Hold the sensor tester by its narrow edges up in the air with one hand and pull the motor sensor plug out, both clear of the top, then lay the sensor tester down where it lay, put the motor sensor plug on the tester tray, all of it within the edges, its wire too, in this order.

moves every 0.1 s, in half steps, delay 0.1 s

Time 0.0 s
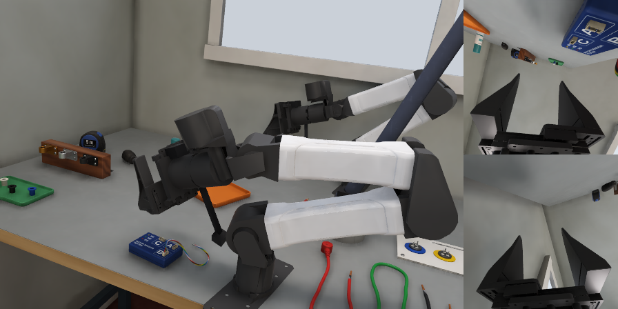C518 R536575549417532547451502413075 L470575411428536559444521420075

hold
L493498505497500495500
L481498508491502487500
L465494517482502478500
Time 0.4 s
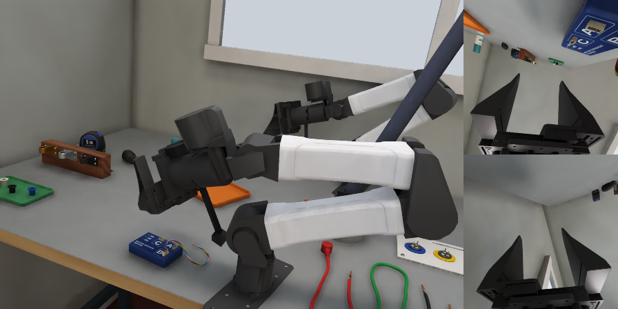C518 R536575549417532547451502413075 L470575411428536559444521420075

L446482523473502472500
L433472522466502472500
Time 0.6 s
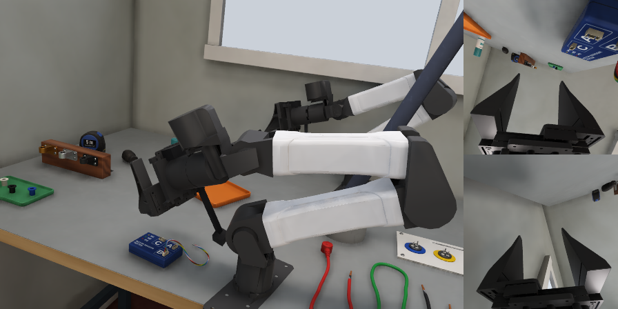C518 R536575549417532547451502413075 L470577412430540559445523420075

L429472518462502470500
L440478505459500470500
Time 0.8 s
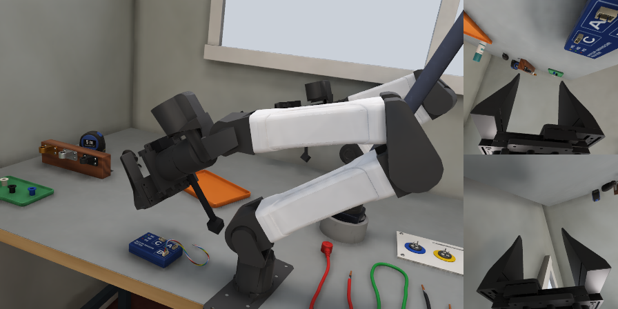C518 R536575549417532547451502413075 L468578415437550559446525420075

L464498494458500461500
L487508485456500455500
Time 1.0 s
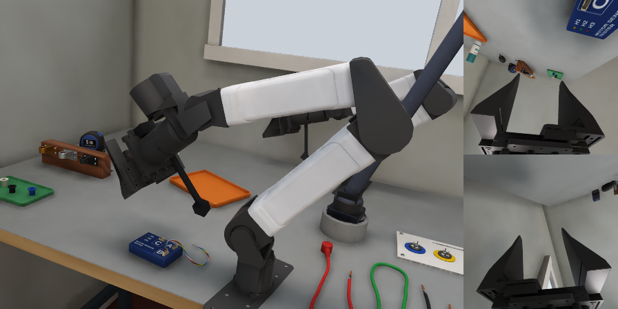C518 R536575549417532547451502413075 L460574417441560554447521418075

L506516477456502450500
L517520471455504449500
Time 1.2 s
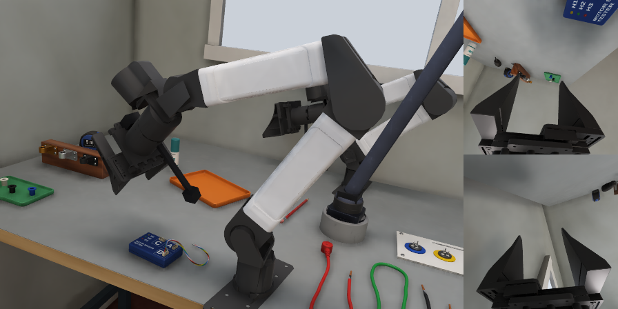C518 R536575549417532547451502413075 L456573418446569549448519416075

L527522469455504446500
L533522467454506444500
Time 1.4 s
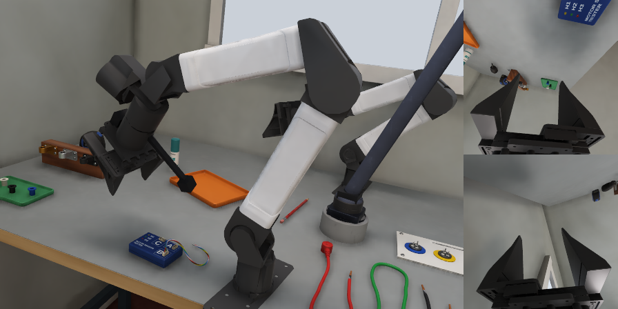C518 R536575549417532547451502413075 L455574417454578543450517415075

L538520464454506444500
L537516462452506445500
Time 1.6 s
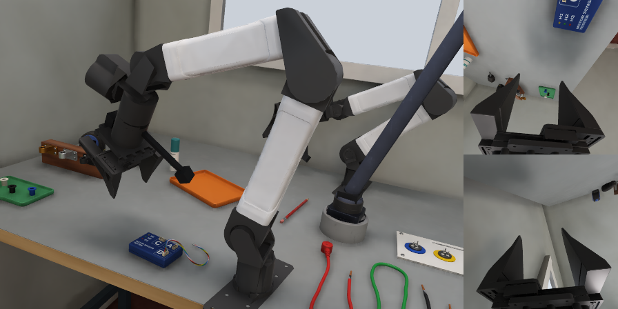C518 R536575549417532547451502413075 L455575416463586536451515414075

L537516459453506447500
L539516458453506447500
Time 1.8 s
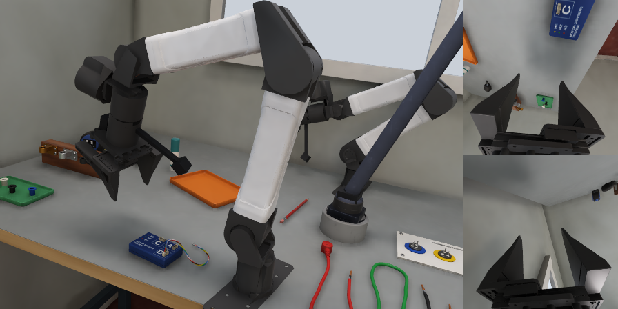C518 R536575549417532547451502413075 L456576415471591530452514413075

L539516458453506447500
L542518456455508446500
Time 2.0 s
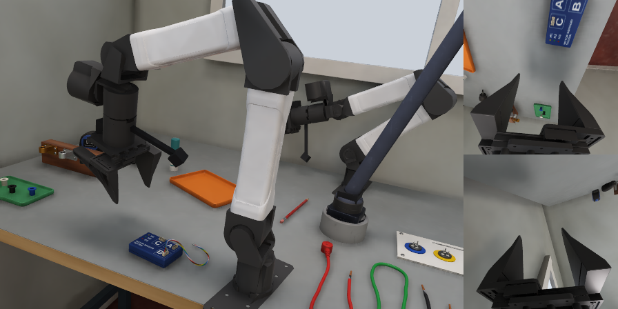C518 R536575549417532547451502413075 L457578413485597520453511412075

L542522456455508446500
L543526453456510448500
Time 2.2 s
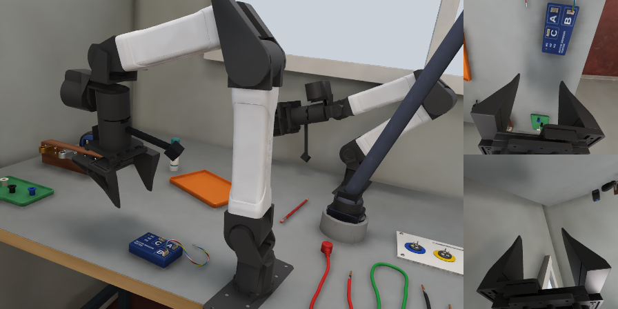C518 R536575549417532547451502413075 L459580411496599511454508412075

L543532453455510449500
L536528458459512455500
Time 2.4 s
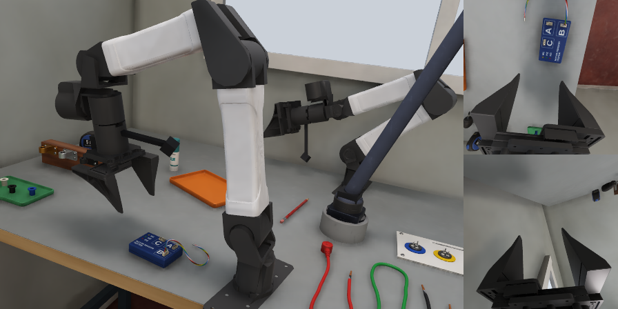C518 R536575549417532547451502413075 L462582408509600502454506411075

L529520465465512464500
L519508475476510476500
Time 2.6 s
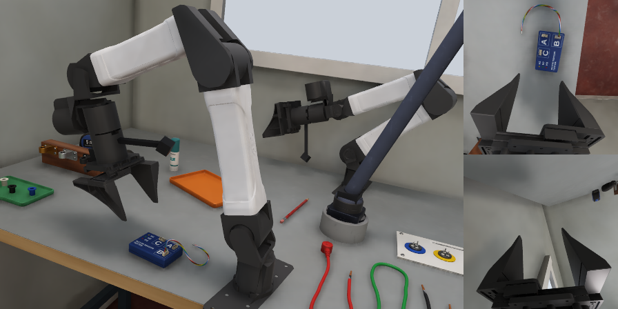C518 R536575549417532547451502413075 L464585406518598495454504411075

hold
hold
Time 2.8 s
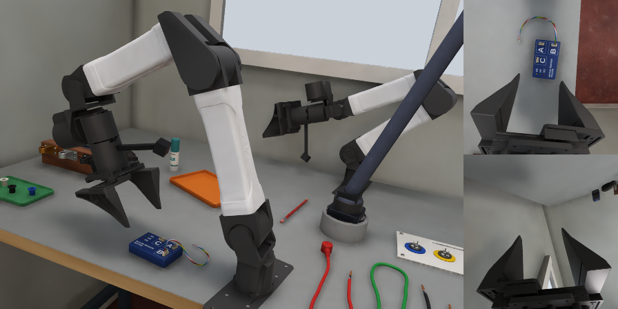C518 R536575549417532547451502413075 L467587404528595486452501412075

hold
L498498497
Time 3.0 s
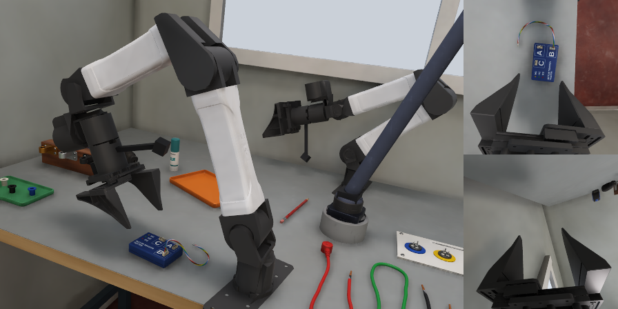C518 R536575549417532547451502413075 L467587403529594485452501412075

L495516496493498505500
L494534495492490513500
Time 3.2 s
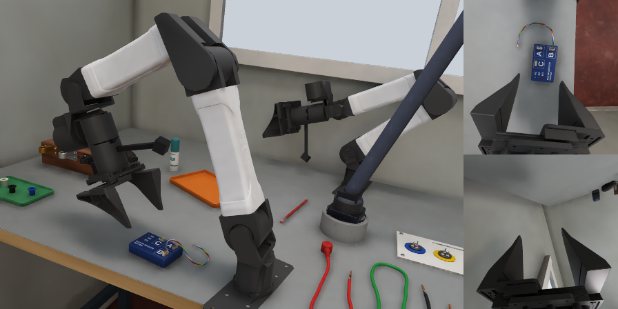C518 R536575549417532547451502413075 L467587403530594484452500412075

L491554494490484517500
L492570491488482521500
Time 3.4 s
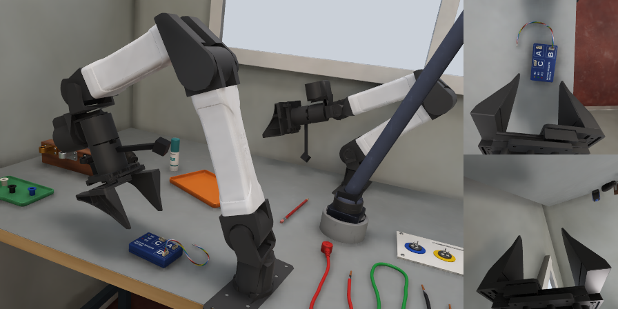C518 R536575549417532547451502413075 L467588402529594484453499412075

L489572491489484520500
L484570491491488516500
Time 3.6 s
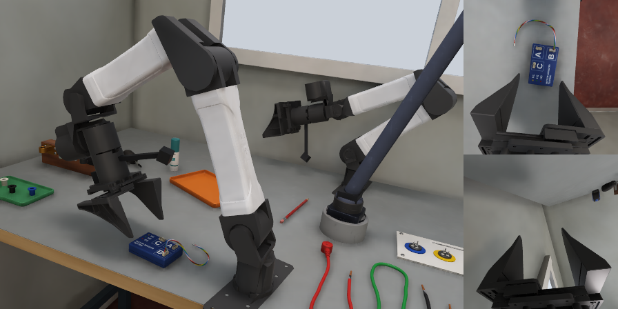C518 R536575549417532547451502413075 L468592402528594482456496410075

L484564491492492513500
L487556492493494507500
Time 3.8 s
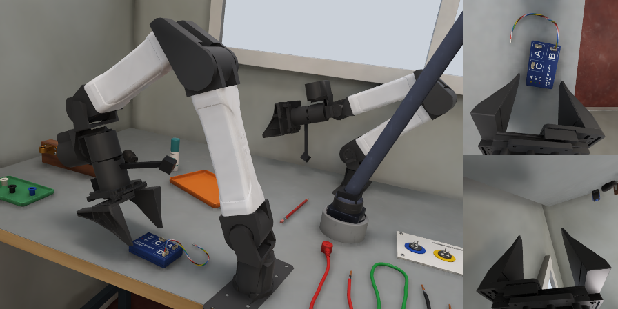C518 R536575549417532547451502413075 L468596401525595482459493409075

L492544491
hold
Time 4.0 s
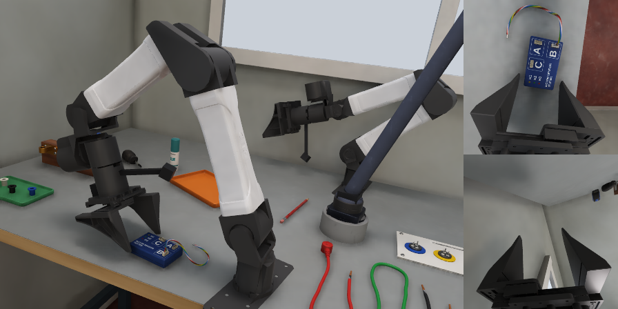C518 R536575549417532547451502413075 L467600401524595481460492409075

hold
L497514492496498501460
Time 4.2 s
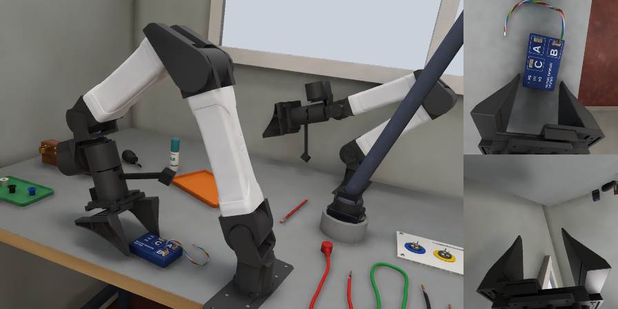C518 R536575549417532547451502413075 L466601401523595481460491409075

L500512493496498501460
L501512492494498499460
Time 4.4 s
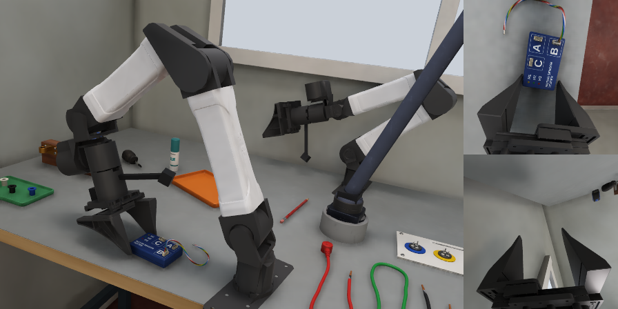C518 R536575549417532547451502413075 L466601401523595481460491409055

L501512492494498499490
L501512492494498499490
L501512492494498499490
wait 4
R482494488500494497500 L500480497497498500500
R460486477501486494500 L502450503500498497500
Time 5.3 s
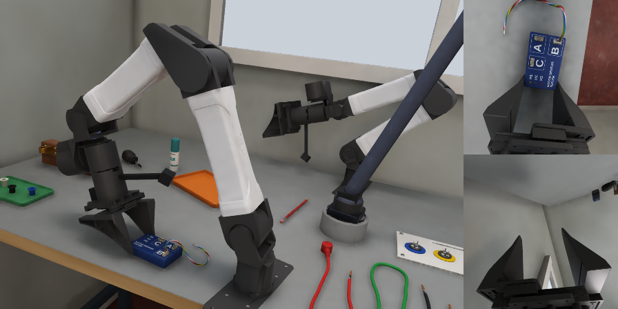C518 R536575549417532547451502413075 L466601401523595481460491409054

R429472457502474489500 L513426518503488493500
R401452442504464485500 L524410534505474487500
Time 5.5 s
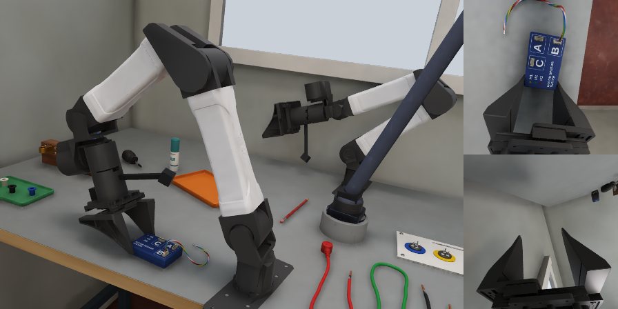C518 R535576547417533545453502412075 L466601401523595481460491409054

R387436432507458485500 L538410551508462480500
R384436425507454483500 L553420563511454473500
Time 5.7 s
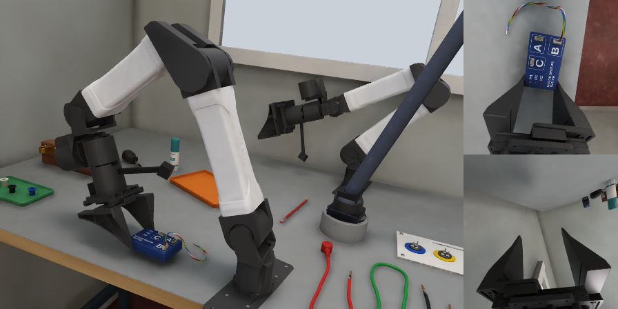C518 R529575543414536537461502408075 L466597402524595482462492408054

R391446420507454478500 L564432567512448468500
R401456413506452474500 L567440572512446465500
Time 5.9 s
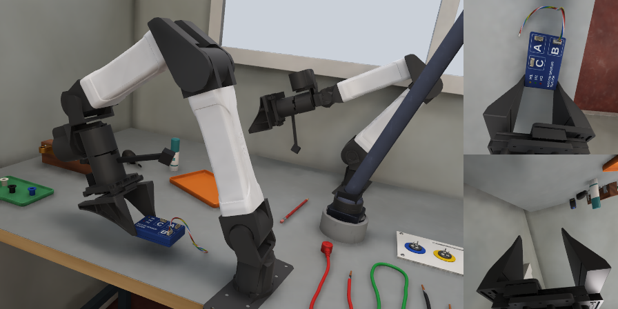C518 R519569538411537528472504404075 L467592406529595486470495405055

R417460402507452471500 L568444577512446465500
R433462386507450471500 L564446582513446466500
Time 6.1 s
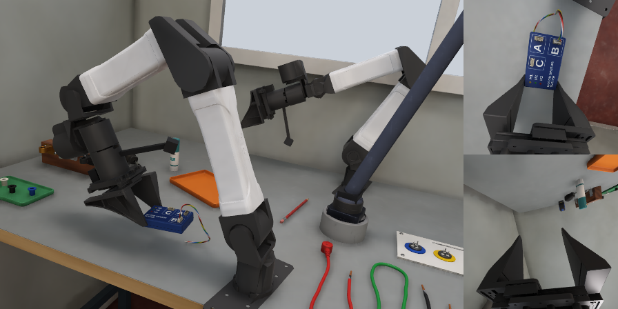C518 R511565532410540519482506402075 L471589409536593492480499402055

R456462367505448472500 L561448584513444466500
R479466354505450472500 L558448586513444466500
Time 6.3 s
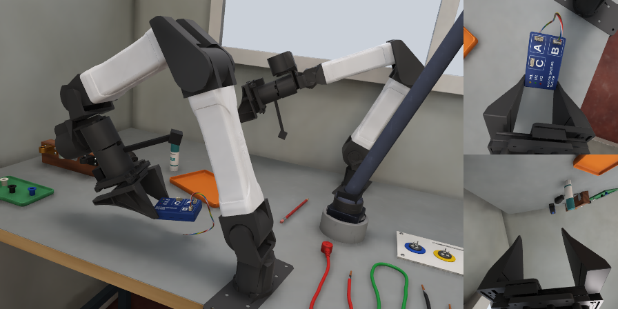C518 R506562527410543512490508401075 L474587412541591496488502401055

R499472347504452471500 L558446586515444465500
R513474344504454471500 L559444585514444464500
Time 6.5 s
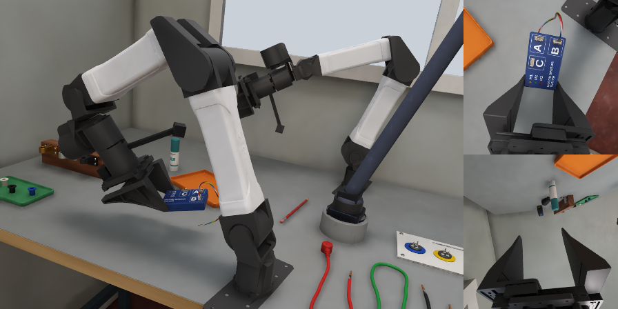C518 R500557515412547500505510401075 L477585419547588505502505400055

R524476349505456469500 L564444585514444464500
R532476353507458471473 L566442584514444464500
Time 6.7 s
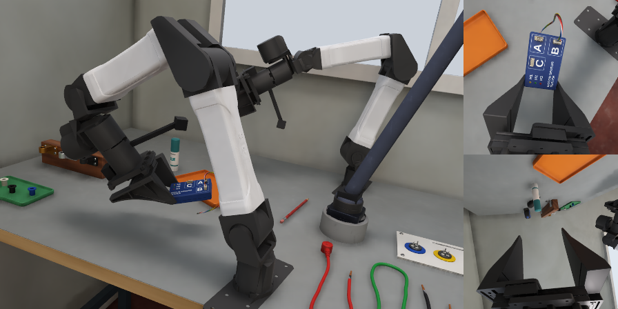C518 R500554504414550490518510402075 L480583424551585513513508401055

R541474359507460471500 L563440583514442464500
R548474362508460473500 L557442585515442465500
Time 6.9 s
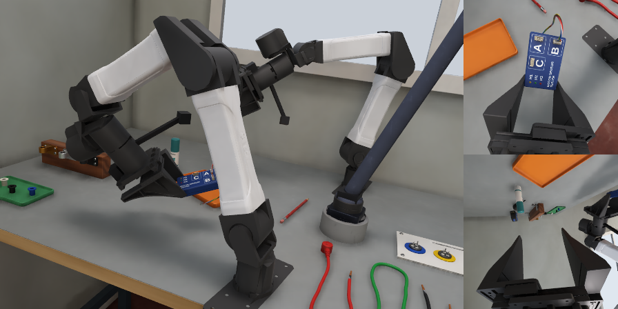C518 R501551492418554480529509405066 L484581428556580521524508403055

R556472366509462472500 L549446588516440467500
R559472368509462472500 L542450585517442469500
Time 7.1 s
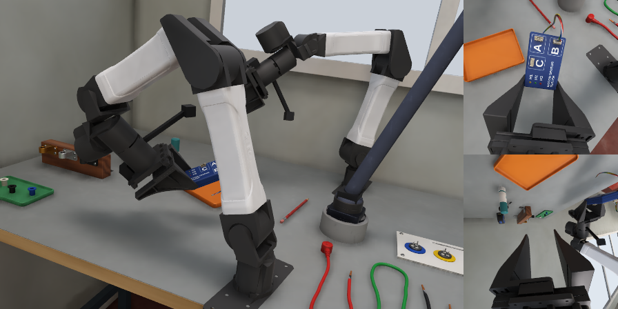C518 R503548481424558472540508409048 L488578432559576528535507407055

R556478366509462474500 L531456576516450474500
R548486369507466475500 L520464560513462481500
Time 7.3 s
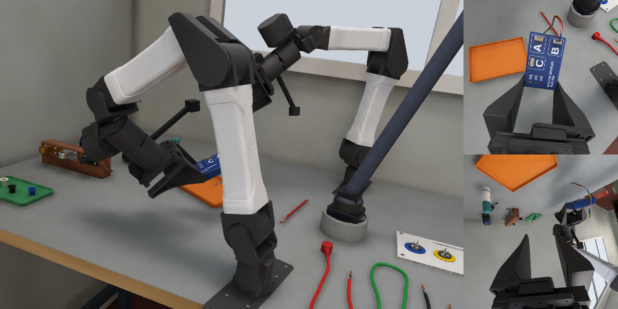C518 R506545471429561465550508414048 L491575437560571536546506412055

R533506397506476477500 L508470546
R518524431507486478500
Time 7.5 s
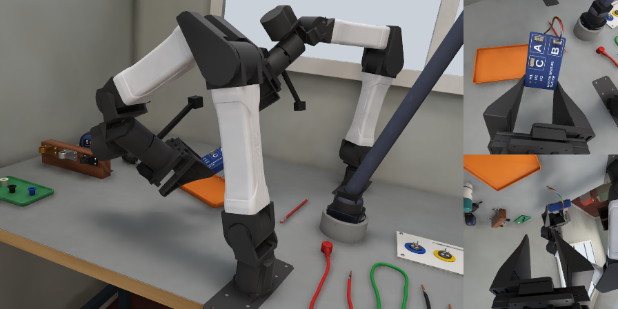C518 R509542460435564459559507419048 L494573441560568543555505416054

R509528467
L505484514509492496500
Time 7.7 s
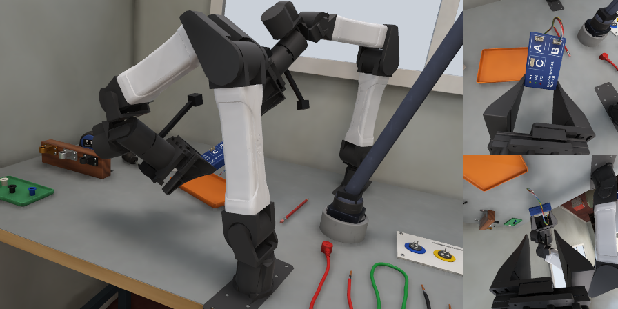C518 R511542453441567455564505423048 L493573443559566546558505419054

R505510497
hold
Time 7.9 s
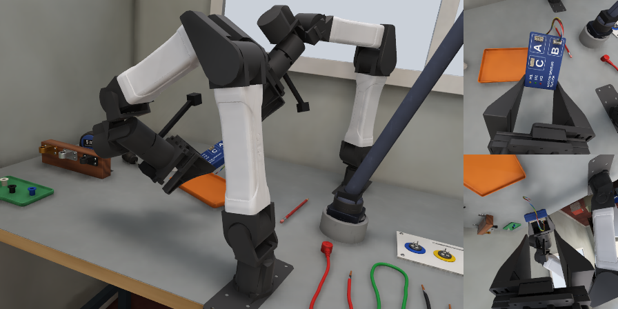C518 R511545452444570456564504424048 L493572443558566547559505420054

hold
hold
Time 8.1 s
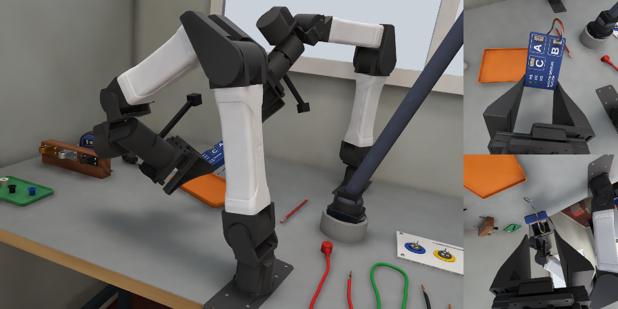C518 R512546452444571457564504424048 L493573443558566548560505420054

R485498481502500503500
R469502466504498509500
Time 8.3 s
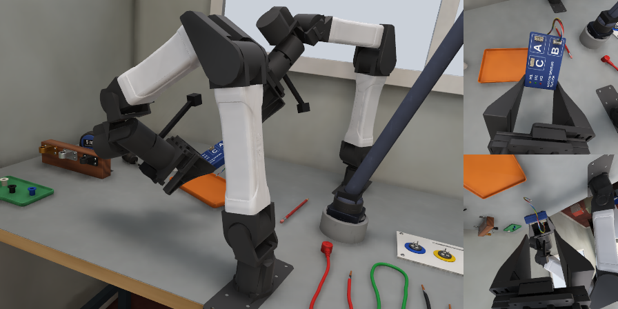C518 R512546452444571457564504424048 L493573443558566548560505420054

R451506447506496515500
R436514433507496520500
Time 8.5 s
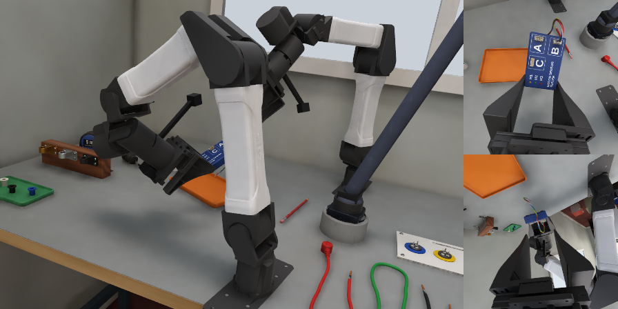C518 R511546451444571457564504424048 L493573444558566548560505420054

R433526435507496520500
R436536447505498518474
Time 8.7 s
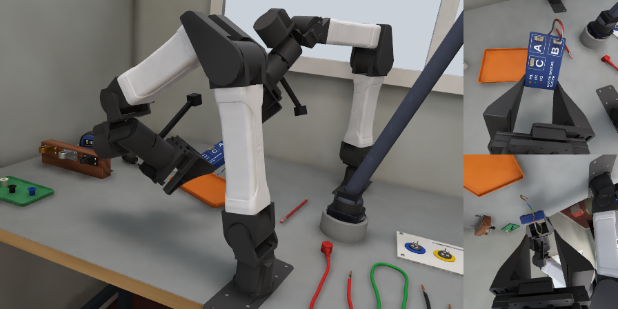C518 R509548448444571457565507425048 L493573444558566548560505420054

R447536462506498515500
R457532474
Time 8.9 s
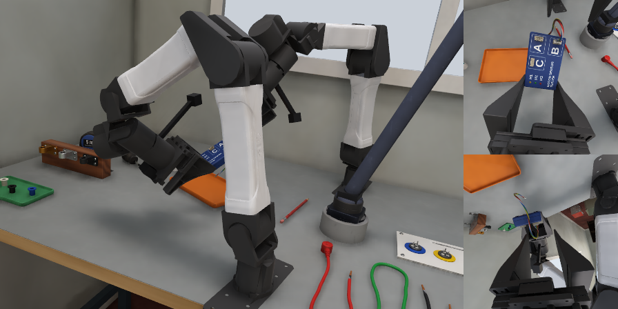C518 R505551444443570458566509426039 L493573444558566548560505420054

R469526483504498509500
hold
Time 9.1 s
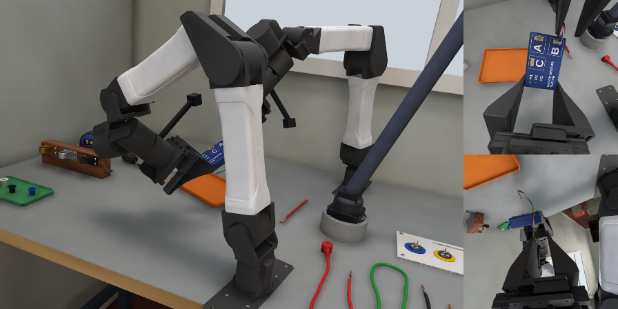C518 R502553442441569458566511425022 L493573444558566548560505420054

hold
hold
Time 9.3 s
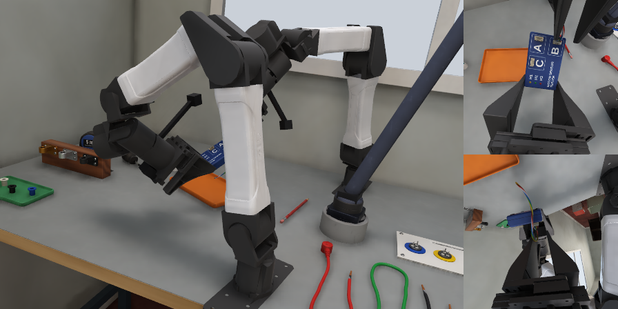C518 R501553441439568458566512426022 L493573444558566548560505420054

hold
hold
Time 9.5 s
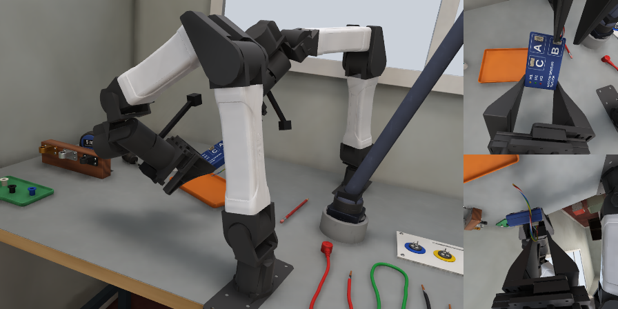C518 R500552441439567458566513426022 L493573444558566548560505420054

hold
hold
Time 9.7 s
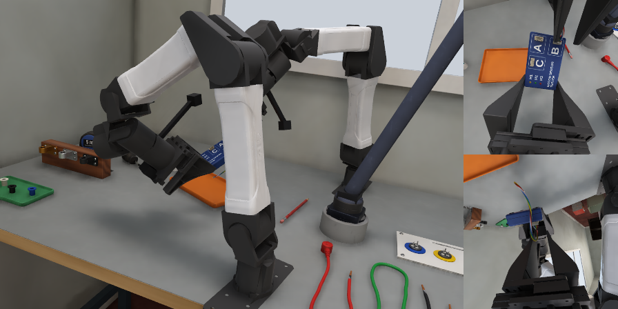C518 R500552441439567458566513426022 L493573444558566548560505420054

hold
hold
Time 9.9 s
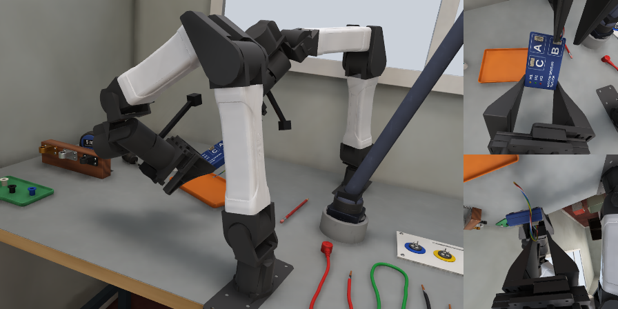C518 R500552441439567458566513426022 L493573444558566548560505420054

hold
hold
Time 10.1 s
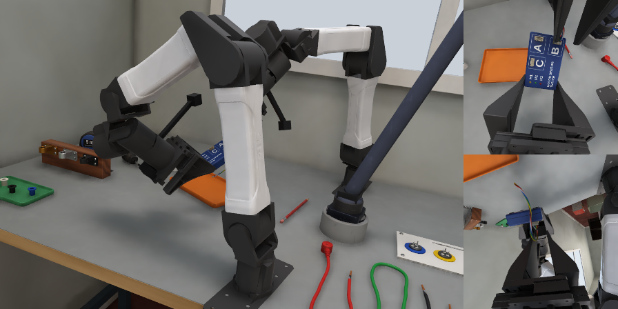C518 R500552441439567458566513426022 L493573444558566548560505420054

hold
R493536500503500498500
R486548505502498496500
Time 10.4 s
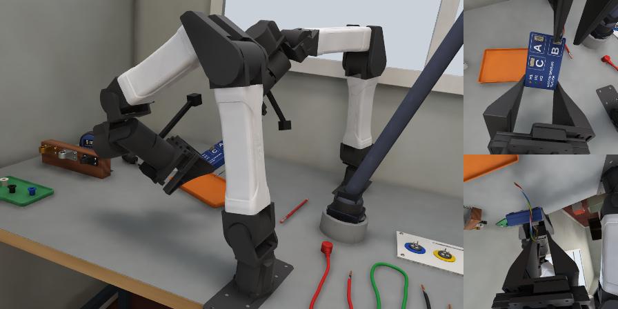C518 R500552441439567458566513426022 L493573444558566548560505420054

R485560506
R483566507
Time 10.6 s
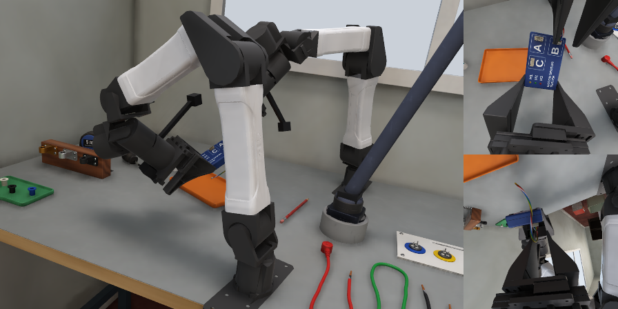C518 R500554441439567458566513426022 L493573444558566548560505420054

R483562504
R483552504
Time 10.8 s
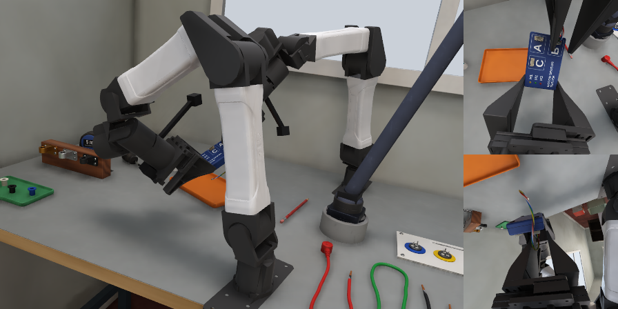C518 R500556441440568458566513426022 L493573444558566548560505420054

hold
hold
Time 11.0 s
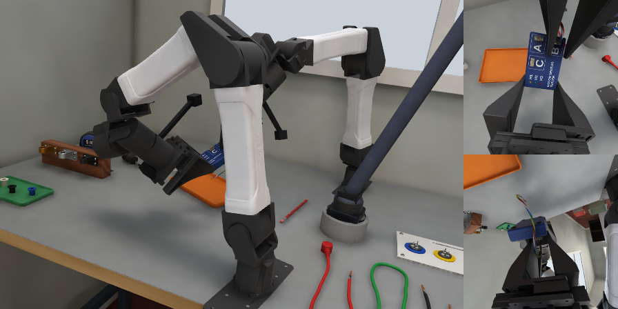C518 R499559442440568458566513426022 L493573444558566548560506420054

hold
hold
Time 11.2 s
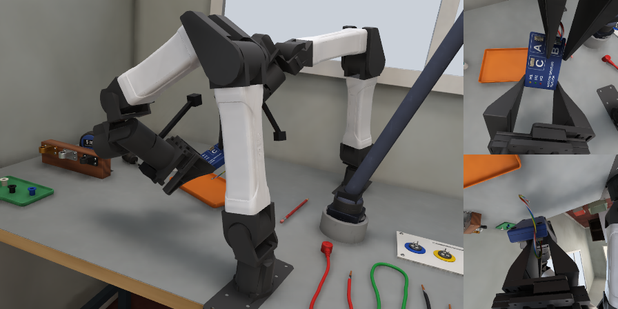C518 R498559442439567458566513426022 L493573444558566548560506420054

R497528502502498496497
hold
